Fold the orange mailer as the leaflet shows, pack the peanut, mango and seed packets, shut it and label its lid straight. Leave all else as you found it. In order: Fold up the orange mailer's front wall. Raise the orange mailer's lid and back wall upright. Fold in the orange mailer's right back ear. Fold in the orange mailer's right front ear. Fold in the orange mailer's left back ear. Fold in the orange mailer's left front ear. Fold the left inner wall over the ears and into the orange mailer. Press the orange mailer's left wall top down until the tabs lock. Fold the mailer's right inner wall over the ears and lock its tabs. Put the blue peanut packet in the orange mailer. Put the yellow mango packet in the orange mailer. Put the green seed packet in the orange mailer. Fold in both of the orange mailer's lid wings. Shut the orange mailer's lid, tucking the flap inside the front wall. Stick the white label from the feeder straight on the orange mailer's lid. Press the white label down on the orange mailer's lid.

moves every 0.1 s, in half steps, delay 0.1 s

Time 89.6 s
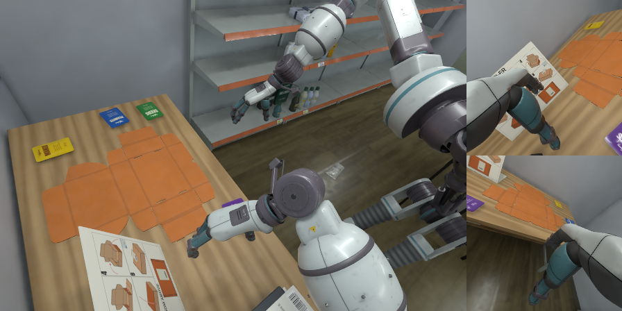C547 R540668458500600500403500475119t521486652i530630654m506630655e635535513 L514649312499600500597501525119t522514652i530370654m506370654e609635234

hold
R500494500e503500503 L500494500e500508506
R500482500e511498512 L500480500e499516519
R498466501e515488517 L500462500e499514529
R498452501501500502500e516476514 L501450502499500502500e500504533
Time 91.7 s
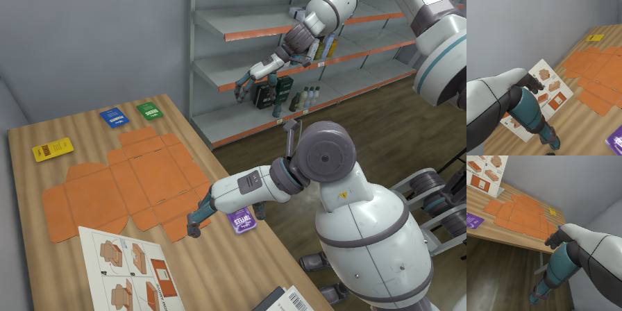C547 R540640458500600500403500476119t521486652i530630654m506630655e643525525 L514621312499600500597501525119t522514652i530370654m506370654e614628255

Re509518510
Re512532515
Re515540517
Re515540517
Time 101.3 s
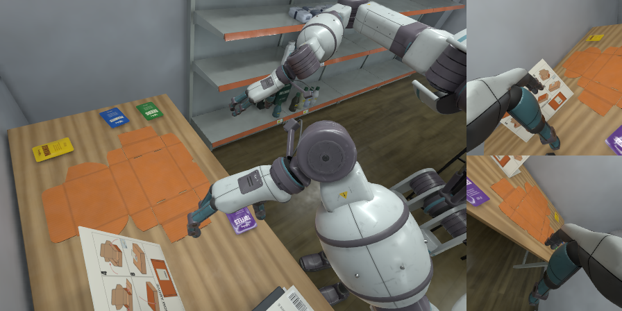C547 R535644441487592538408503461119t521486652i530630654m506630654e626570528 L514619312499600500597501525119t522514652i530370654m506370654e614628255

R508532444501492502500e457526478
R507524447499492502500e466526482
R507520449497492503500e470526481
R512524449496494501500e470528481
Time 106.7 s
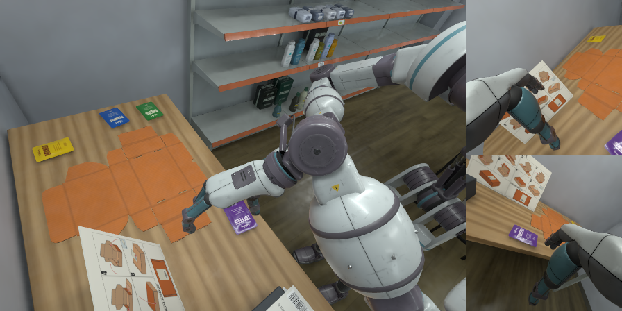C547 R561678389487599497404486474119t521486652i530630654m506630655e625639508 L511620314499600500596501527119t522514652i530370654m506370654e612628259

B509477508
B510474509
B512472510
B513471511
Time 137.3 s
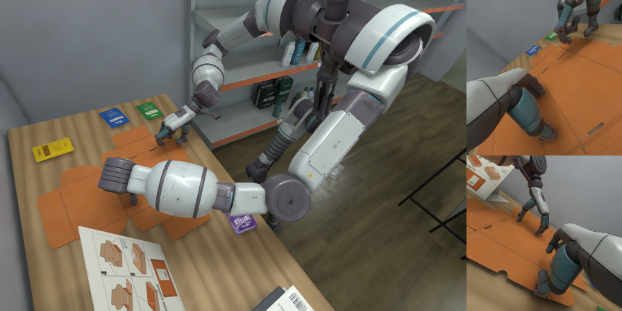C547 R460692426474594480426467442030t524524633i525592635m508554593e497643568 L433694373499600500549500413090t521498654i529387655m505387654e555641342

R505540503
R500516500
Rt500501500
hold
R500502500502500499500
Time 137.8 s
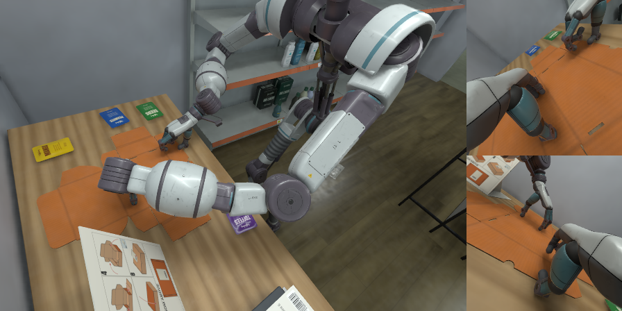C547 R461697426473594479426466442029t524524633i525592635m508554593e500645569 L433694373499600500549500413090t521498654i529387655m505387654e555641342

R508496506506500492500
R518492514512500484500
R519500518516500481500
R518514514516500481500
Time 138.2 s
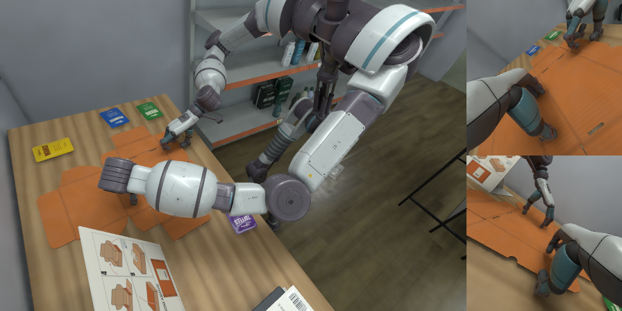C547 R464696428480597484424475440029t524525633i525592635m508554593e498644569 L433694373499600500549500413090t521498654i529387655m505387654e555641342

R508520508511500485500
R501520504508500490500
R498512501
hold
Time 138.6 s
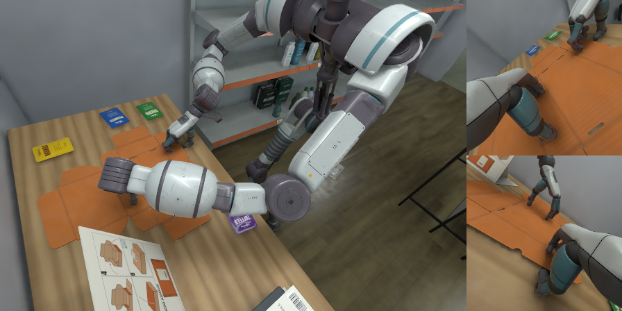C547 R466700430489599491422486439028t524525633i525592635m508554593e495643568 L433694373499600500549500413090t521498654i529387655m505387654e555641342

hold
R495506497
R493508496
R490508494t500499501
R490508492e494500493
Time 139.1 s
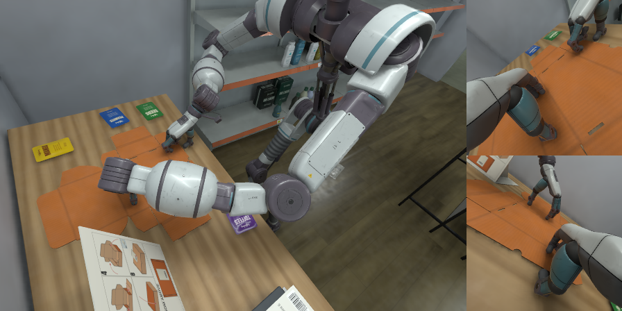C547 R466700430489599491422486439028t524525633i525592635m508554593e495643567 L433694373499600500549500413090t521498654i529387655m505387654e555641342

R488508493
R488508493
R488508493
R488508493
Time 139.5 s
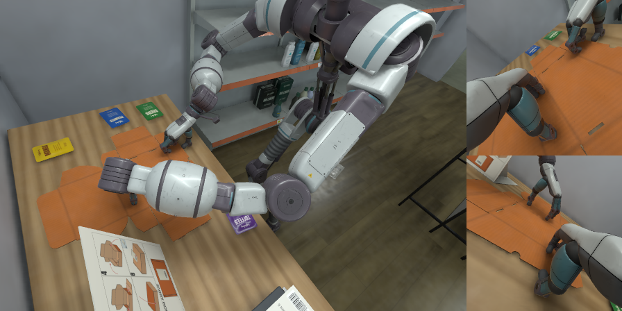C547 R465700429490599492422487439029t524524633i525592635m508554593e493643565 L434694373499600500549500413090t521498654i529387655m505387654e555641342

hold
R490506494
hold
R493504496t500502500
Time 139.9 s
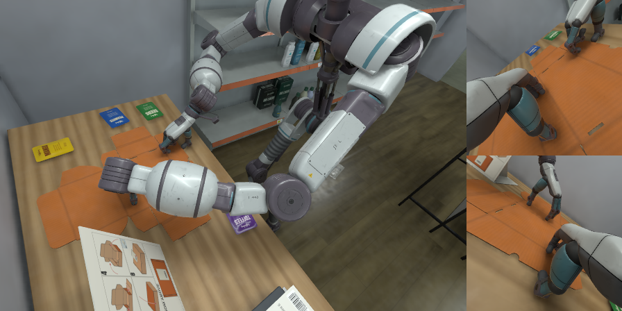C547 R464700428490599492422487439031t524522634i525592635m508554593e493643565 L434694373499600500549500413090t521498654i529387655m505387654e555641342

R493500496
R493494496t500503499
R492486494
R492478494t500504498
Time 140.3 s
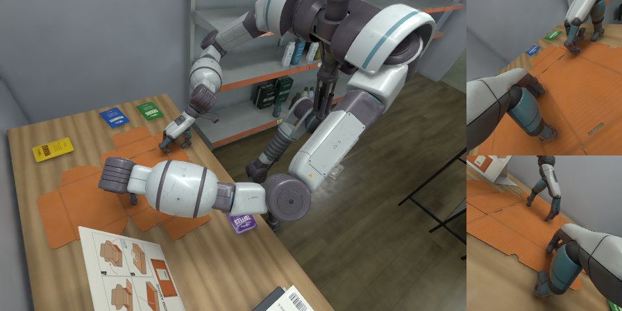C547 R464699428490599492422487439031t524522635i525592635m508554593e493643565 L433694373499600500549500413090t521498654i529387655m505387654e555641342

R490462494
R488448493t501505497
R485442489e475484490
R482442486e472486487
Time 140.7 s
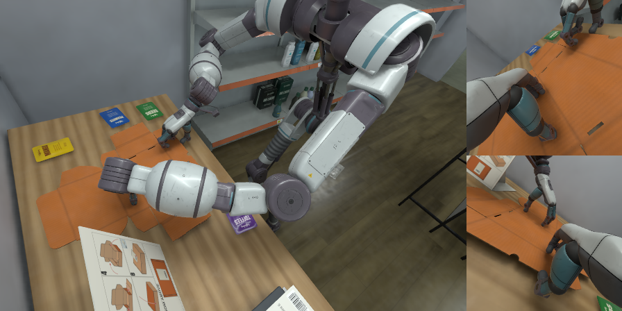C547 R463688427489599491422486439030t524523634i525592635m508554593e489640565 L433694373499600500550500413090t521498654i529387655m505387654e555641342

R479442483e473488482
R475444482
R472446478t501504498
R471448476
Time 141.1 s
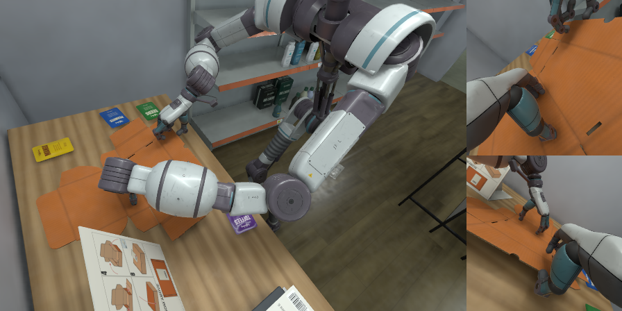C547 R460677425489599491422486439029t524524633i525592635m508554593e485638562 L433694373499600500550500413090t521498654i529387655m505387654e555641342

R469448475
R466452474
R463456470t500502499
R461458469t500501500
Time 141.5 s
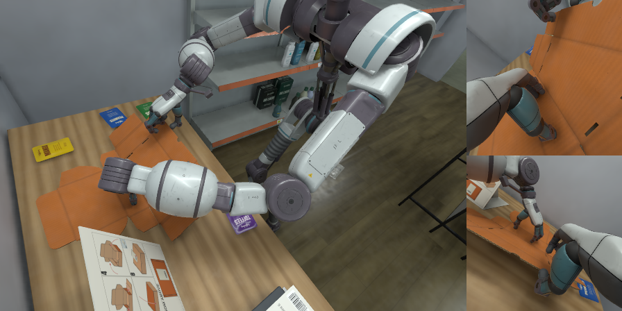C547 R454664420490599491422486439027t524526632i525592635m508554593e479636555 L433693373499600500550500413090t520498653i529387655m505387654e555641342

R458460467e469492460
R457462468
R454466466t501500501
R456468464501500502500
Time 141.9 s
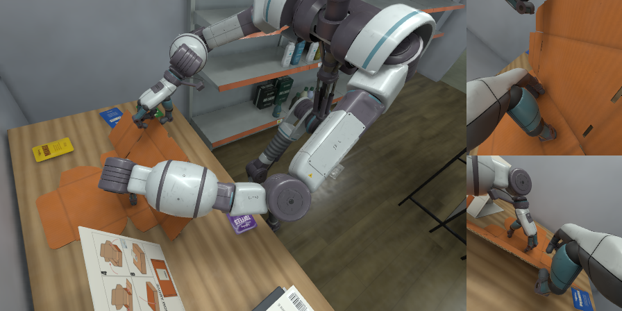C547 R447656415490599491422487439027t524526632i525592635m508554593e474635549 L433694373499600500550500413091t520498653i529387655m505387654e555641342

R456472464t500499501
R458478467t500499501
R472490480t500499501
R485500491
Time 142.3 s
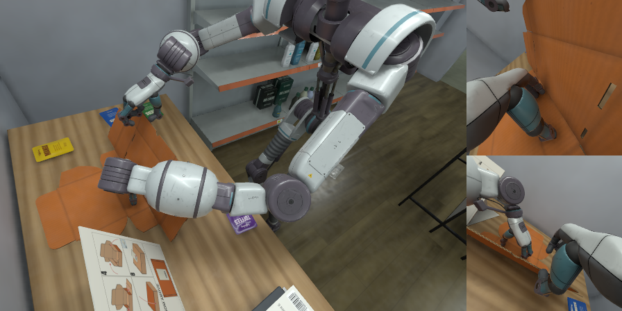C547 R439650409489599492422487439028t524525632i525592635m508554593e469634540 L433694373499600500550500413091t520498653i529387655m505387654e555641342

hold
hold
R493518498497500503500t500499502
R493528498495498505500
R501532502495498505500t499499501
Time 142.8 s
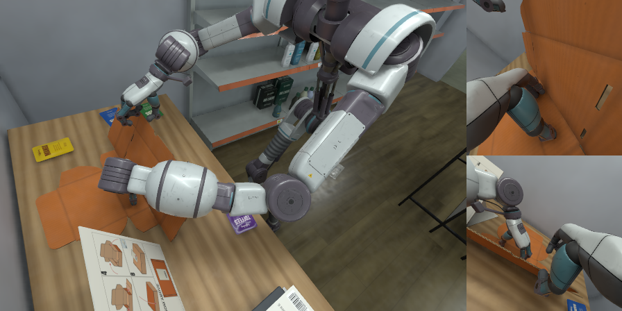C547 R438650408489599491422485439029t524524633i525592635m508554593e469634540 L433694373499600500550500413091t520498653i529387655m505387654e555641342

R511526512497500505500
R532538527495500505500
R550554541495500505500e542506566
R558568547493500506500t500501499e550508572
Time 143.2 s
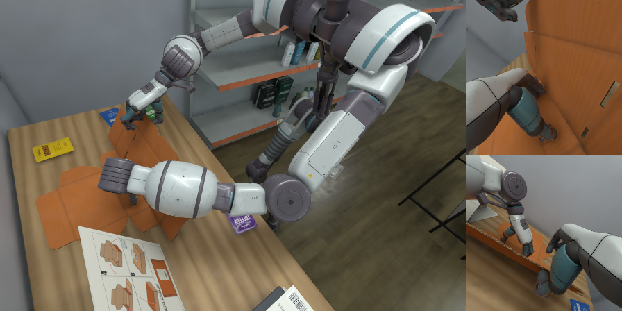C547 R443658412484598488423480439030t524523634i525592635m508554593e476637550 L433694373499600500549500413091t521498654i529387655m505387654e555641342

R551574545493500506500e552510567
R545584538493500506500e554514558
R539584529494500508500e554514550
R531590525496500507500t501501500e554518540
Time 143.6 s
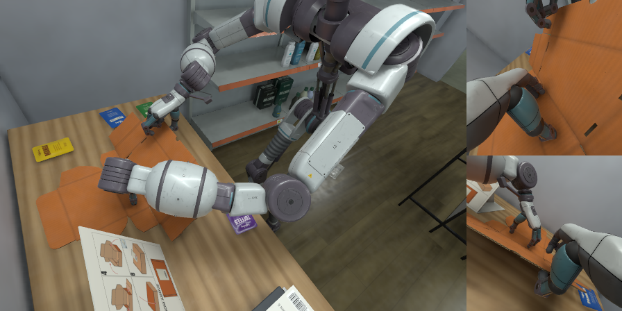C547 R453672420480597484424474440029t524524633i525592635m508554593e485639560 L433694373499600500549500413091t521498653i529387655m505387654e555641342

R526594522495500505500t501500500e554522532
R519592516493500506500e550526524
R513578509493500506500e543524516
R505546505
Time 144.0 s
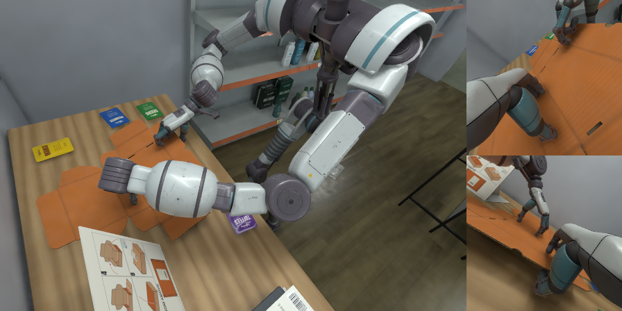C547 R459693425474594479426467441029t525524633i525592635m508554593e498644568 L434694373499600500549500413091t521498654i529387655m505387654e555641342

R501516502
hold
hold
Ri500499499 L497484495497496495500
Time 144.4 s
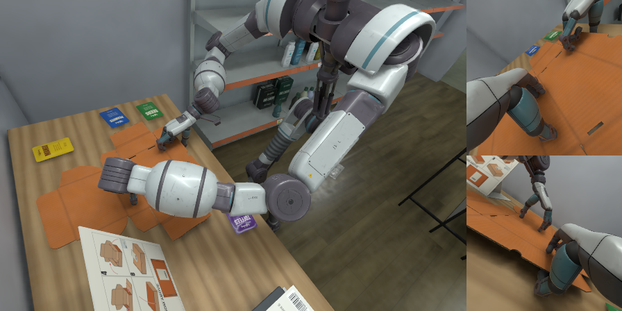C547 R460696425474594478427466441029t525524633i525592635m508554593e499645568 L433694373499600500549500413091t521498654i529387655m505387654e555641342

R498502499 L494452491497490495500t500500499i501499500m500498501
L497438497498488499500t500502500i500498500m500498500
L516456506499490498500
Ri500500501 L544478520499492498500t500502500i500498500
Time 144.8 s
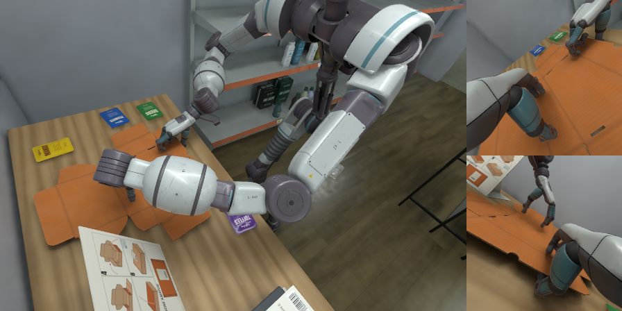C547 R459696425474594478426466441029t525524633i525592634m508554593e499645568 L433685372501600499555499416093t521499653i530385655m506385655e556639339

L564486531500492500500i500499500
Rt499500500 L578494538500492500500
L578496538500492500500
L561512530502494499500
